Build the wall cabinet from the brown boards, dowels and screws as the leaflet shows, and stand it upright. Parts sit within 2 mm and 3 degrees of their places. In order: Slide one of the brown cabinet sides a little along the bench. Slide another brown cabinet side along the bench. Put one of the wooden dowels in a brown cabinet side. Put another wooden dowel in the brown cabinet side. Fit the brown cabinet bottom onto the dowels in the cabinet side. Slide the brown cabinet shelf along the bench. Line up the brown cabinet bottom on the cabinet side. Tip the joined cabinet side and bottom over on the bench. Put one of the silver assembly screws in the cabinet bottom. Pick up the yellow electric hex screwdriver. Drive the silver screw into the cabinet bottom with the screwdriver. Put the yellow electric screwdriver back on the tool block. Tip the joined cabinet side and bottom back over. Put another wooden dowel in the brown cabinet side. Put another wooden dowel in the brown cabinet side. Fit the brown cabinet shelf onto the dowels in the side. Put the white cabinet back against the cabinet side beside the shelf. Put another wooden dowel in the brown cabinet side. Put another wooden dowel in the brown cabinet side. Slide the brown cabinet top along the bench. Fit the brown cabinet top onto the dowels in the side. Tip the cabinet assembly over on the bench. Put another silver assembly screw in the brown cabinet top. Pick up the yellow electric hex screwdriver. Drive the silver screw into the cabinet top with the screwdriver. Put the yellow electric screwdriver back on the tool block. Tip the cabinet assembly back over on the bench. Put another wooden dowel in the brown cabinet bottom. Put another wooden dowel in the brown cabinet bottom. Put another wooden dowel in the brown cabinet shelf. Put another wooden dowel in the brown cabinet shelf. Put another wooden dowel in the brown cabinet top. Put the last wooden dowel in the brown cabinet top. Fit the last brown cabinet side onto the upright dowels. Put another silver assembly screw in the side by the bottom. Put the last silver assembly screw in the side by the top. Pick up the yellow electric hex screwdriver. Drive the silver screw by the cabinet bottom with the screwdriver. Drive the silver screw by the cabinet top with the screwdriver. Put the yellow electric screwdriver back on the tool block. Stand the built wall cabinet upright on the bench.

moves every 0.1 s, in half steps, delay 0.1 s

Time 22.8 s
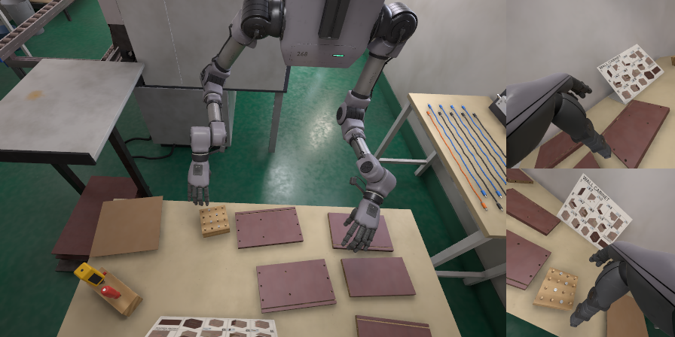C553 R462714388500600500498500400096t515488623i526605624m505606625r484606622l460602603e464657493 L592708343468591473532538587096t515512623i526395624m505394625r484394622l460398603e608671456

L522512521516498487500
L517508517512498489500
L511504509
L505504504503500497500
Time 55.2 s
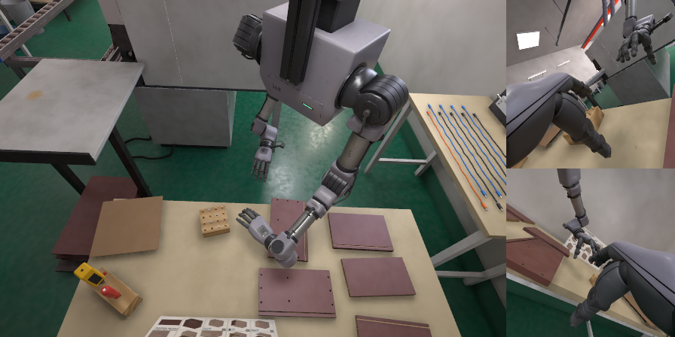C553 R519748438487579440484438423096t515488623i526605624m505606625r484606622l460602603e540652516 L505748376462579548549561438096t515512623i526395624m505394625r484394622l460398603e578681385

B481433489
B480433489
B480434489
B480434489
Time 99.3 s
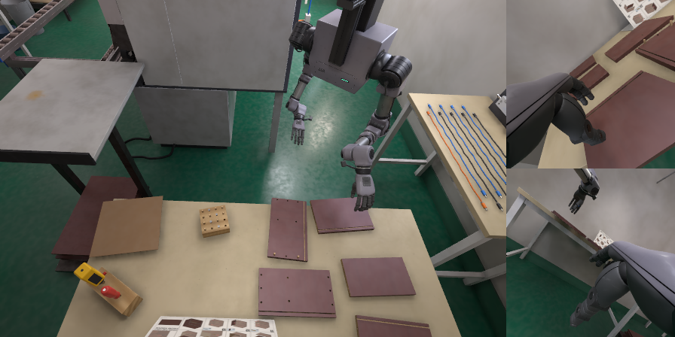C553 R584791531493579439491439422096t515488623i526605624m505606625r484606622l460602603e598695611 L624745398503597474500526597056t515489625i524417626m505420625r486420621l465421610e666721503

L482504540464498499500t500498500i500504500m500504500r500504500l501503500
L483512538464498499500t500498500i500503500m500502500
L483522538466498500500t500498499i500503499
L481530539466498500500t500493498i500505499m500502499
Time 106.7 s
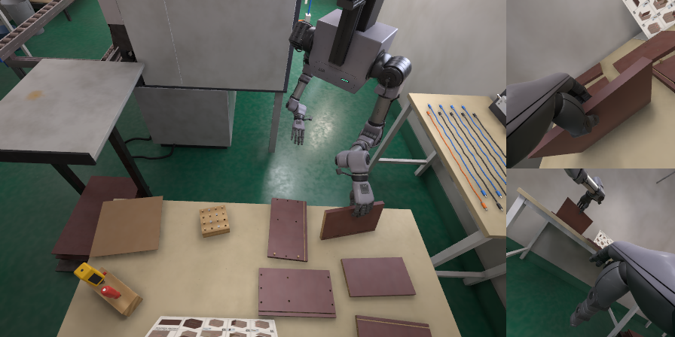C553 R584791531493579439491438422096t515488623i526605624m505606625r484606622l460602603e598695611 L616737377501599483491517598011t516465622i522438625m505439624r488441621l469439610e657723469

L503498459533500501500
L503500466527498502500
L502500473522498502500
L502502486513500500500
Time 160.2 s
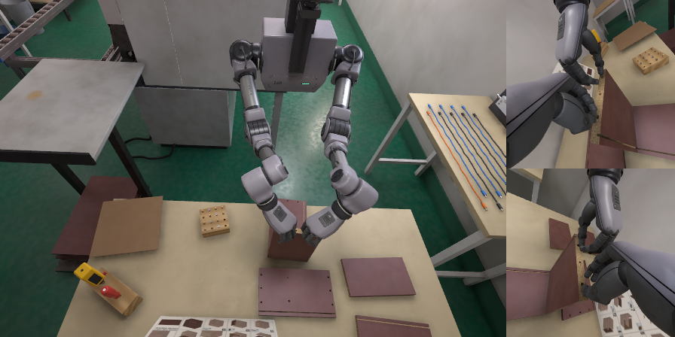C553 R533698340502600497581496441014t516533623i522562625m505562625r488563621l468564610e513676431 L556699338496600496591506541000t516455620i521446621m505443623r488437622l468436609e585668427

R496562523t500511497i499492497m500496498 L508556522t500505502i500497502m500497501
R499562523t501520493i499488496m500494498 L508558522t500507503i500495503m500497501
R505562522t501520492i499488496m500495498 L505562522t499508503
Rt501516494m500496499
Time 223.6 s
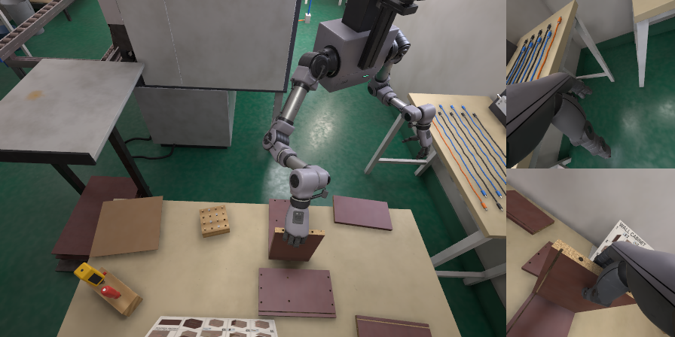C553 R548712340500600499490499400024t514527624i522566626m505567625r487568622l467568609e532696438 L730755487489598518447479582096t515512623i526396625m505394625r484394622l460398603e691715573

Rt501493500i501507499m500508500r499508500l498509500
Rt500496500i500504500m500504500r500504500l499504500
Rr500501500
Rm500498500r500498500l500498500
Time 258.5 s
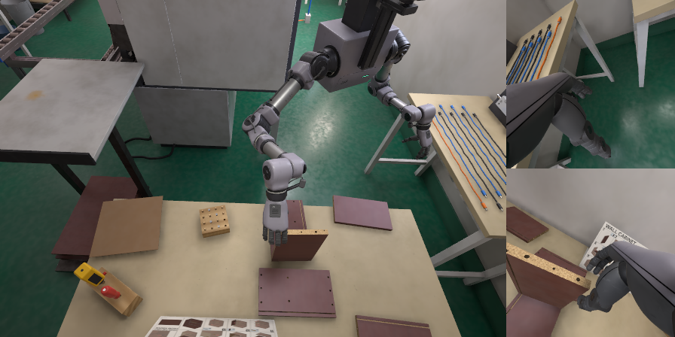C553 R531700339518598500493501400048t515515624i523578626m505579625r486579622l465580609e508675442 L730755487488598518447479582096t515512623i526396625m505394625r484394622l460398603e691715573

R487522500498496465500t500503500m500497500r500497500l501497500
R486522498498496465500t500502500
R484522500498498465500t501510499i500494499m500496500
R486522498500498466500t500501500i500499500m500499500r500499500
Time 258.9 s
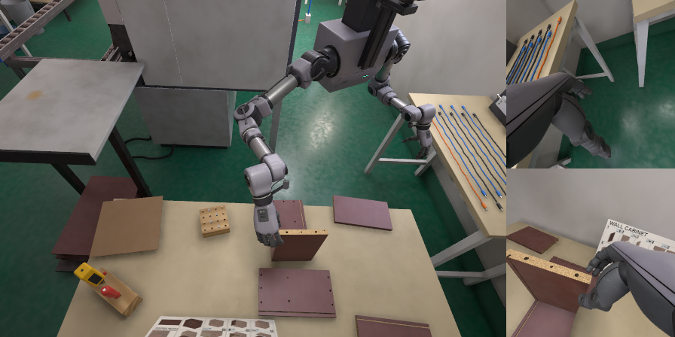C553 R529705339543590500496501400040t515519624i523574625m505575625r487576622l466577609e500667446 L730755487489598518447479582096t515512623i526396625m505394625r484394622l460398603e691715573

R487522500499498467500i500501500
R487524500500496466500
R486524501500496466500
R488524498498498465500
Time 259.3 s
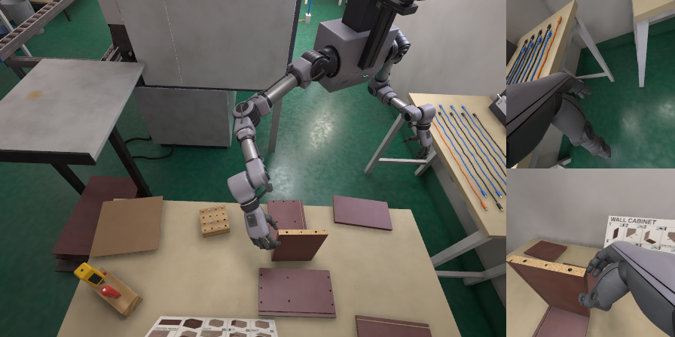C553 R527709339564577501499502400041t515519624i523575625m505575625r487576622l466577609e501668445 L730755487489598518447479582096t515512623i526396625m505394625r484394622l460398603e691715573

R488524498499498467500
R487526500500496466500
R490524499500496469500
R491520498499498473500
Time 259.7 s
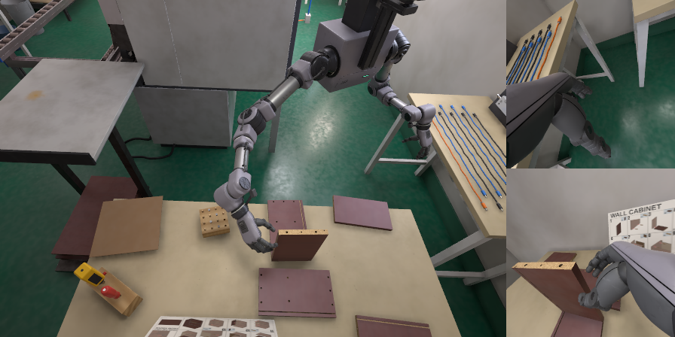C553 R525714339581559501501501400041t515519624i523575625m505575625r487576622l466577609e508673440 L730755487489598518447479582096t515512623i526396625m505394625r484394622l460398603e691715573

R494518500500498479500
R499510502500498487500
hold
hold
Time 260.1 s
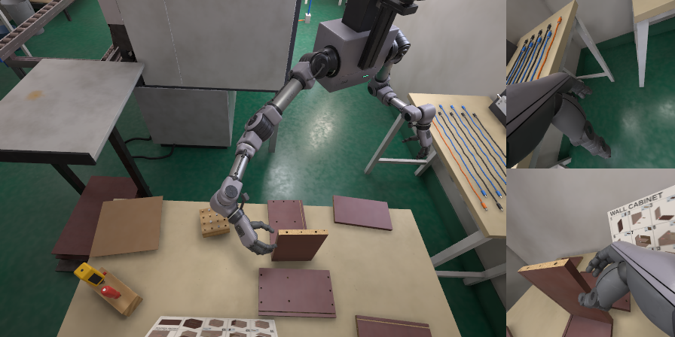C553 R525716339587550502502500400041t515519624i523575625m505575625r487576622l466577609e513673434 L730755487489598518447479582096t515512623i526396625m505394625r484394622l460398603e691715573

hold
hold
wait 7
R513506500
R526514501
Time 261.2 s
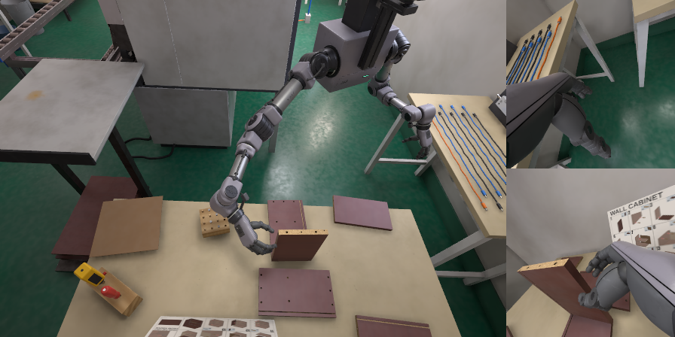C553 R525716339587550502502500400041t515519624i523575625m505575625r487576622l466577609e513673435 L730755487489598518447479582096t515512623i526396625m505394625r484394622l460398603e691715573

R536522501
R540524502
R544524500
R543522502
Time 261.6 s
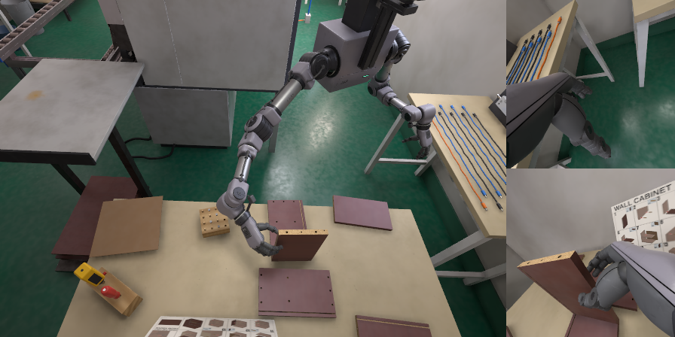C553 R533720339587550502503500400041t515519624i523575625m505575625r487576622l466577609e513678438 L730755487489598518447479582096t515512623i526396625m505394625r484394622l460398603e691715573

R536520501
R527516502
R514506499
hold
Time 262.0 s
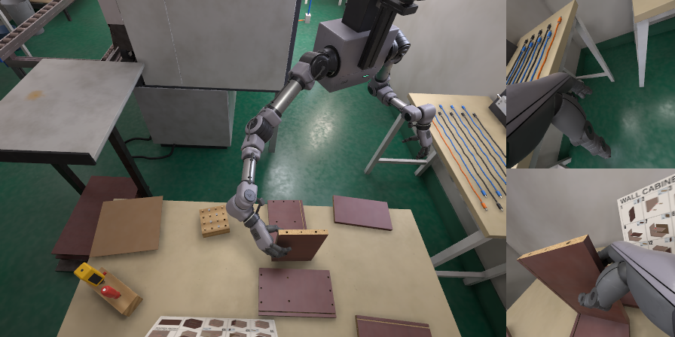C553 R540724340587550502502500400041t515519624i523575625m505575625r487576622l466577609e513681440 L730755487489598518447479582096t515512623i526396625m505394625r484394622l460398603e691715573

hold
Rt500501500i500499500m500499500r500498500l500498500
Rt500505500i500495500m500495500r500495500l501495500
Rl501495500
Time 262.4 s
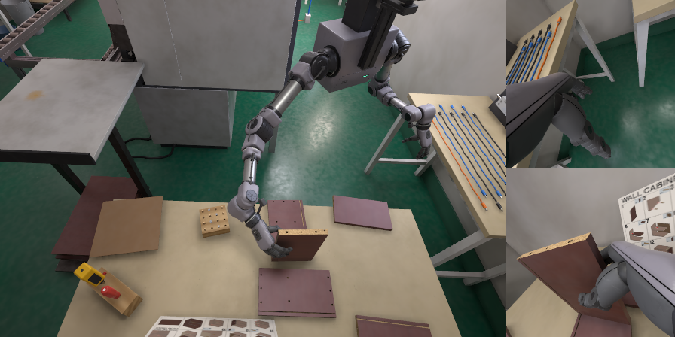C553 R540724339587550502502500400038t515520624i523573625m505573625r487574622l466574609e514681440 L730755487489598518447479582096t515512623i526396625m505394625r484394622l460398603e691715573

Rt500504500i500495500m500495500r500495500l501495500
Rt500504500i500495500m500495500r500495500l501495500
Ri500495500m500495500r500495500l501495500
Rt500504500i500495500m500495500r500495500l501495500
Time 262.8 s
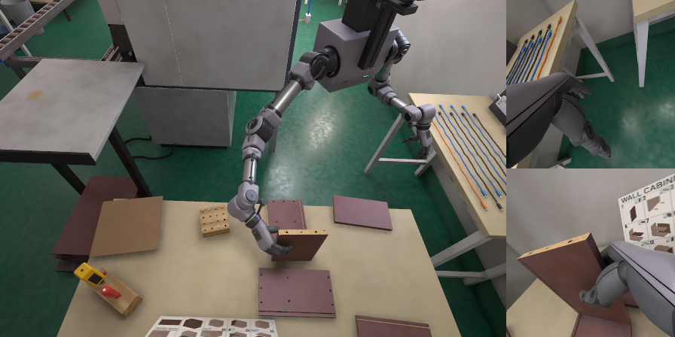C553 R540724339587550502502500400026t515525624i522567625m505567625r487567622l468568609e514681440 L730755487489598518447479582096t515512623i526396625m505394625r484394622l460398603e691715573

Rt500504500i500495500m500495500r500495500l501495500
Rt500504500i500495500m500495500r500495500l501495500
Rt500504500i500495500m500495500r500495500l501495500
Rt500504500i500499500m500500499r500495500l501495500
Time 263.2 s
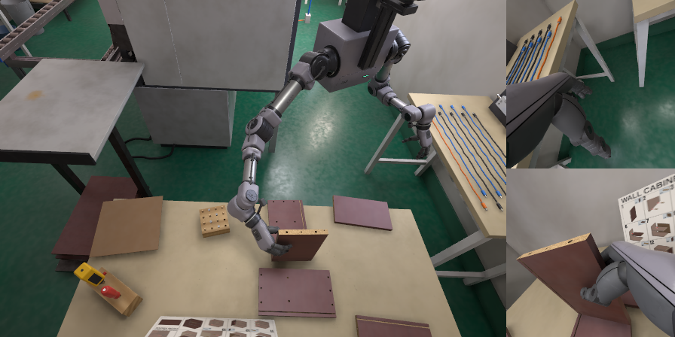C553 R540724339587550502502500400017t515530624i522561626m505561626r488561622l469561609e514681440 L730755487489598518447479582096t515512623i526396625m505394625r484394622l460398603e691715573

Rt500504500m500501500r500500499l501495500
R500502503t501511497i499493498m500496499r500498499l500499500
Rt504533485i498480492m500489496r500495498l500497499
Rt508549469i498470485m500483493r501493497l500495499
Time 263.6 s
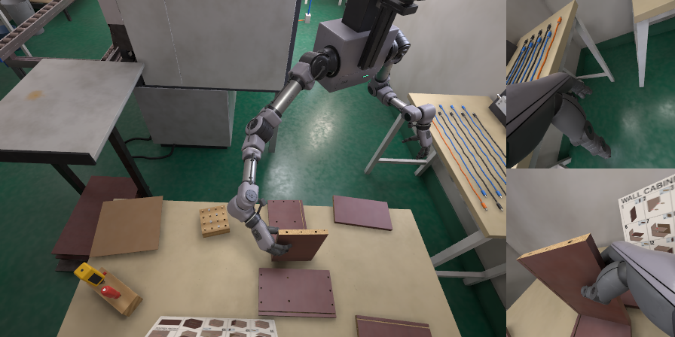C553 R540724339587550502503500400012t515533624i522560625m505560625r488561621l469560610e514681440 L730755487489598518447479582096t515512623i526396625m505394625r484394622l460398603e691715573

Rt509552463i497468482m500483491r501491497l500495499
Rt509552463i497467482m500482491l500495499
Rl500494499
Rl500494499
Rl500494499
Rl500494498
Rl500494498
Rt510551463l500494498
Rl499495499
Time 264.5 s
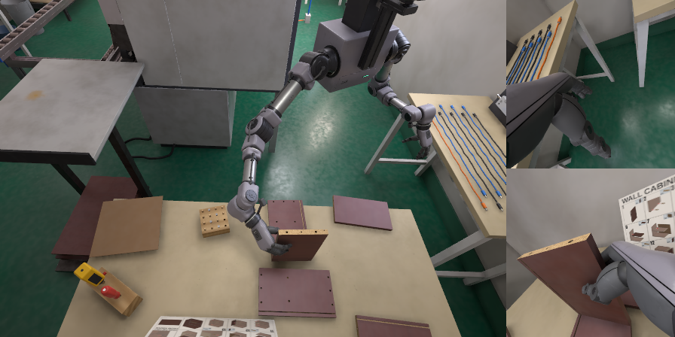C553 R540724339587550502503499400011t514534624i522560625m505560625r488560622l469560609e514681440 L730755487489598518447479582096t515512623i526396625m505394625r484394622l460398603e691715573

Rl499496499
Rl499496499
Rl499495499
Rm500481491l499495499
Rl499495499
Rl499495499
Rl499495499
Rl499495499
Rl499495499
Rl499495499
Rt511551463l499495499
Rl499495499
R504500501502500504500l499495499
R509496502502500507500l499495499
R517490501501500508500l499495499
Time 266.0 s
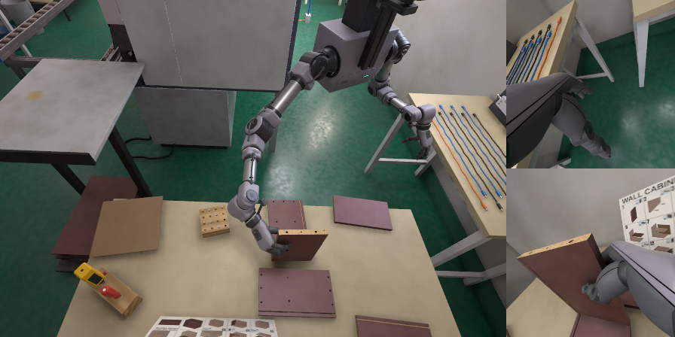C553 R540724340585552502503500400011t515534624i522560625m505560625r488560622l469560609e513681441 L730755487489598518447479582096t515512623i526396625m505394625r484394622l460398603e691715573

R528482500501502511500l499495499
R540476499502502520500l499495499
R551472501499500526500l498495499
R561470502500500528500l498495499
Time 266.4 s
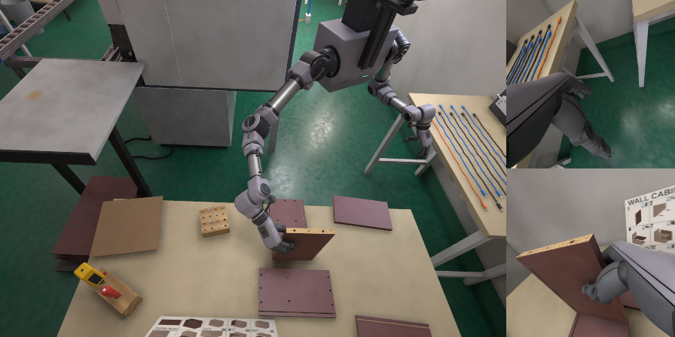C553 R547720340577563502503500400011t515533624i522559625m505560625r488560622l469560609e510681445 L730755487489598518447479582096t515512623i526396625m505394625r484394622l460398603e691715573

R568472503500500531500l498495499
R574476502499500533500l498496499
R576480503499500533500l498496499
R576486503499502533500l498496499
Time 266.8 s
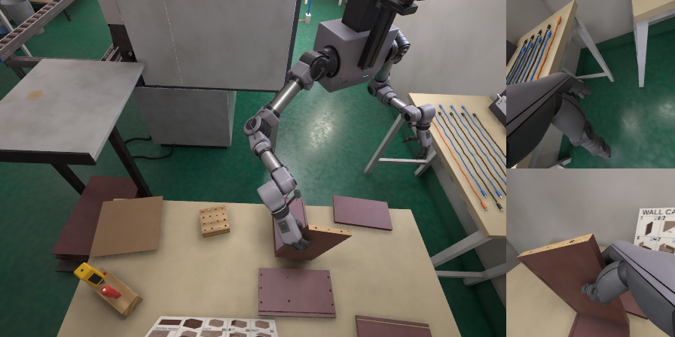C553 R560716340560580502503500400011t515533624i522559625m505560625r488560622l469559609e515688444 L730755487489598518447479582096t515512623i526396625m505394625r484394622l460398603e691715573

R575490500499502533500l498496499
R572496501500502531500l498497499
R567500501500500528500l498497499
R560504500499500526500l497498500
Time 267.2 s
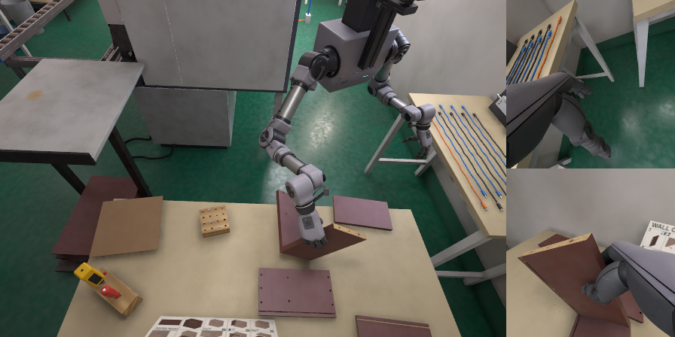C553 R574715340541591501503500400011t515533624i522559625m505559625r488559621l470558609e534698440 L730755487489598518447479582096t515512623i526396625m505394625r484394622l460398603e691715573

R548504501499500523500l497499500
R533504501500500516500l497499500
Rm500482490l497498500
Rl497498500
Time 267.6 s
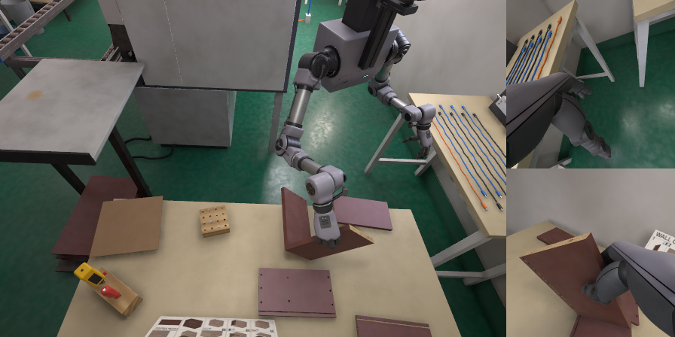C553 R580715340531595500503499400011t516533624i522559625m505559625r488559621l470558609e546702438 L730755487489598518447479582096t515512623i526396625m505394625r484394622l460398603e691715573

Rl497498500
R502502501l497498499
Rt509552463l497498499
Rl497498500
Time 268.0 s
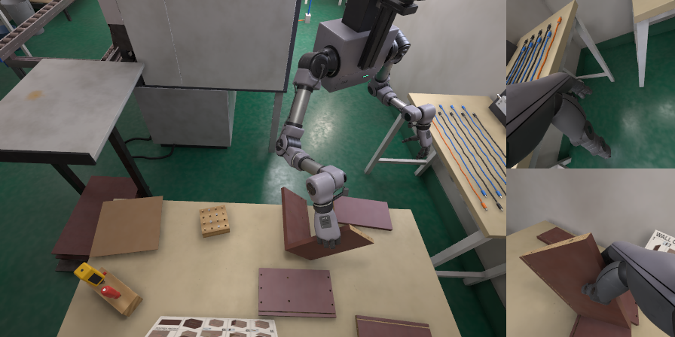C553 R580715340531595500503499400011t515533624i522559625m505559625r488559621l470558609e546702438 L730755487489598518447479582096t515512623i526396625m505394625r484394622l460398603e691715573

Rl497500500
Rl497499500
Rl497498500
Rl497499500
Rl497499500
Rl497498500
Rl497498500
Rl497498500
Rl497498500
Rl497498500
Rl497498499
Rl496498499
Rl496498500
Rl496500500
Rl496499500
Rl496499500
Rl496499500
Rl496499500
Rm500481490l496499500
Rl496499500
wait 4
R513504500500502506500
R527506502500502513500
R544510503500500518500
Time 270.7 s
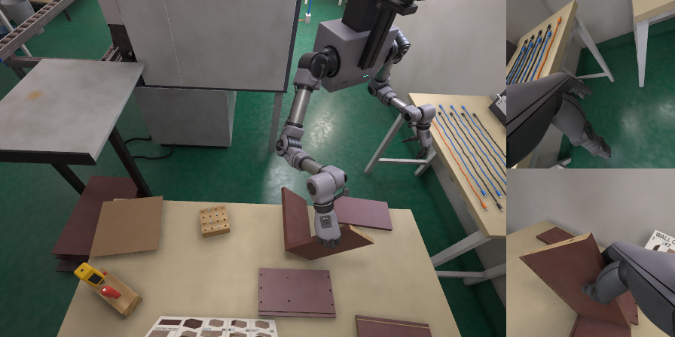C553 R582715340528596500502499400011t515533624i522559625m505559625r488559621l469559608e551703437 L729755487489598518447479582096t515512623i526396625m505394625r484394622l460398603e691715573

R556514502499500526500
R563520503500500531500
R567524504501500533500
R566528506500500534500
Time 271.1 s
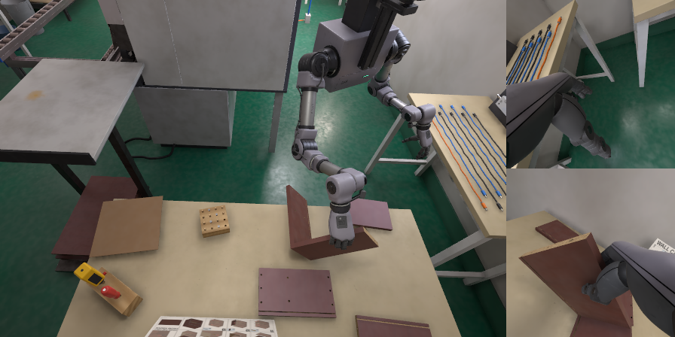C553 R593718340509600500502500400011t515533624i522559625m505559625r488559621l469559608e573705437 L730755487489598518446479582096t515512623i526396625m505394625r484394622l460398603e691715573

R564532504499500536500
R561536505499500533500
R559538505499500533500
R551538504498500530500
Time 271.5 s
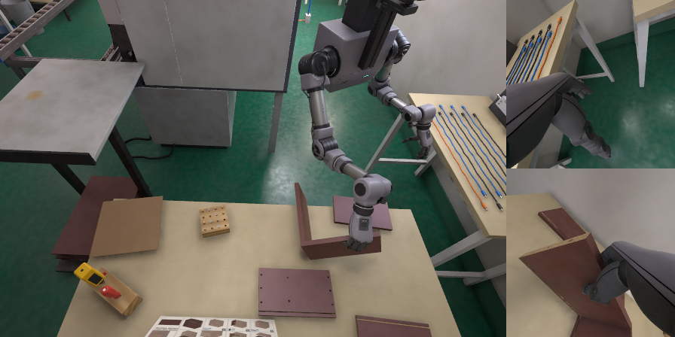C553 R605725341485599500503500400011t515534624i522560625m505559625r488559621l469559609e593702440 L730755487489598518447479582096t515512623i526396625m505394625r484394622l460398603e691715573

R547538503498502530500
R540536502498502527500
R536534501498500524500
R531532503498500522500
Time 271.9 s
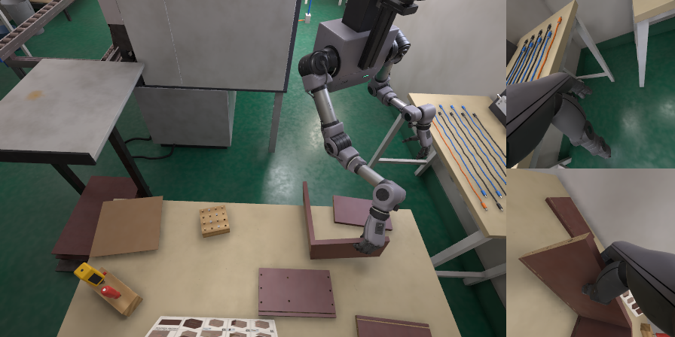C553 R614733341464593499502500400011t515534624i522559625m505559625r488559621l469560609e603698440 L730755487489598518447479582096t515512623i526396625m505394625r484394622l460398603e691715573

R527528502497500519500
R520522501498500514500
R514516499498500512500
R508508499498502509500
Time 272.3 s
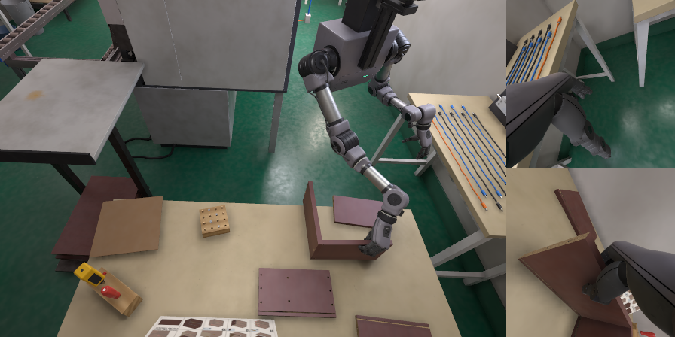C553 R619739342452588499503500400011t515534624i522559625m505559625r488559621l469560609e607694439 L730755487489598518447479582096t515512623i526396625m505394625r484394622l460398603e691715573

R506504500
hold
Rt507543475i498475488m500485492r500494498
R501500498500500500500t502516495i499491497m500495498r500498499
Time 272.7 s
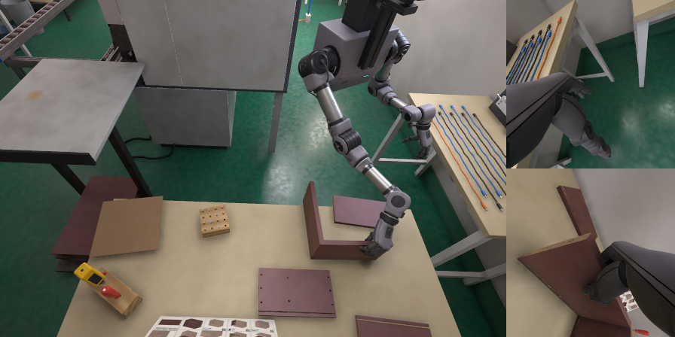C553 R620740342450587499502500400011t515533624i522559625m505559625r488560622l469560609e608693439 L730755487489598518447479582096t515512623i526396625m505394625r484394622l460398603e691715573

Rt500499500i500501500m500501500r500501500l500501500
hold
Ri500501500m500501500r500501500l500502500
Rt500501500i500501500m500501500r500501500
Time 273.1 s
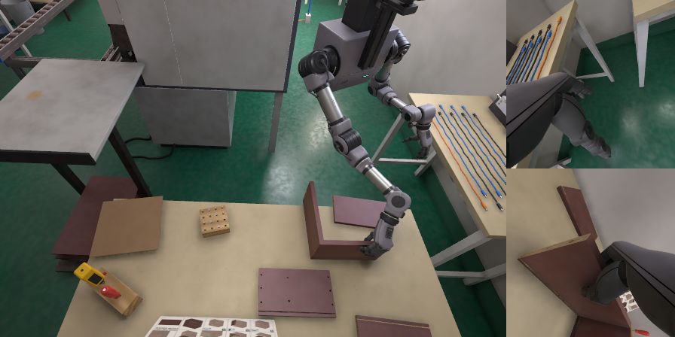C553 R620740341450586499502500400016t515530624i522561626m505561626r488561622l469561609e608693439 L730755487489598518447479582096t515512623i526396625m505394625r484394622l460398603e691715573

Rt500499499i500503500m500503500r500503500l499503500
Rt501495499i501506499m500506499r499506500l499507500
Rt501492500i501508500m500508500r499509500l498510501
Rt500491501i501510500m500510500r499510500l498511501
Rt500492500i501509500m500509500r499509500l498510500
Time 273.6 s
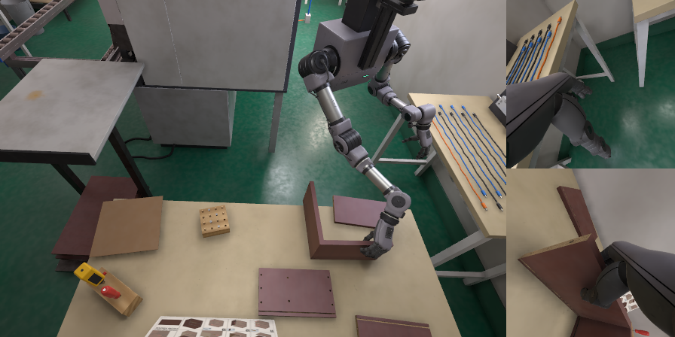C553 R620740341450586499502500400029t515524624i522569625m505569625r487569622l467570609e608693439 L730755487489598518447479582096t515512623i526396625m505394625r484394622l460398603e691715573

Rt500495500i500505500m500505500l499505500
Rt500498500r500502500
Rl500499500
hold
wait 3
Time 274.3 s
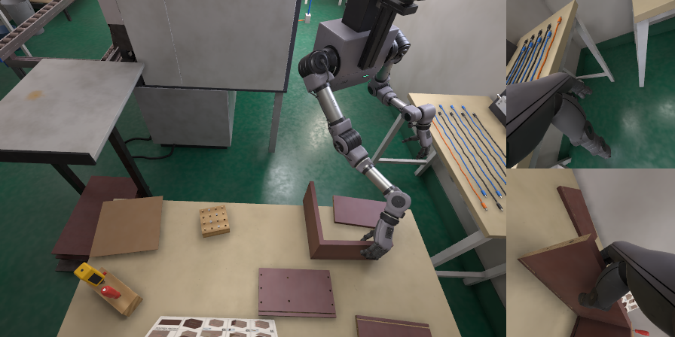C553 R620740341450586499502500400042t515518624i523575625m505575625r487576622l466576609e608693439 L730755487489598518447479582096t515512623i526396625m505394625r484394622l460398603e691715573

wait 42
R507488501
R516474500
R523460501
R527454502
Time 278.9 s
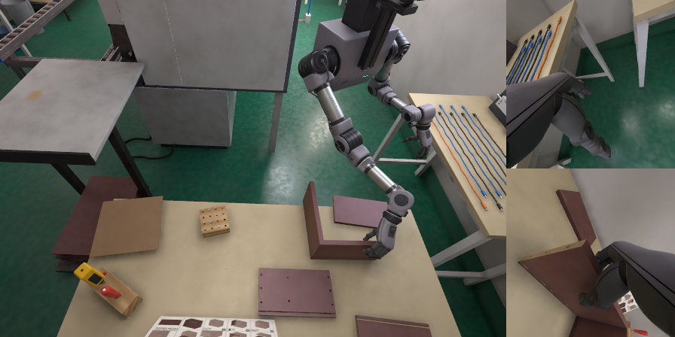C553 R623735342450587499502500400042t515518624i523575625m505575625r487576622l466576609e610692439 L730755487489598518447479582096t515512623i526396625m505394625r484394622l460398603e691715573

R527452502
R520450501500502503500
R495448503499508507500
R468450507501516511500
